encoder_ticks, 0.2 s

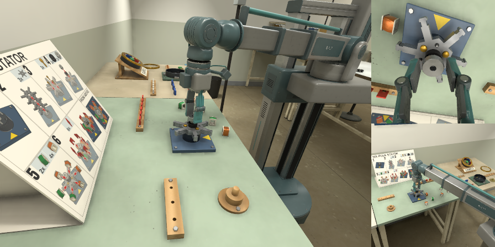R joints 67 93 139 142 0 -93 5, 344 -679 944, 0 0 -100, 95 31 0, 39. Torso joints 636. Camera 885 -799 1204, -87 16 -47, 14 99 7
2806,3111,139,142,2050,986,2107,39,636

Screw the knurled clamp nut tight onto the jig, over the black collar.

2806,3111,140,142,2050,985,1732,39,636
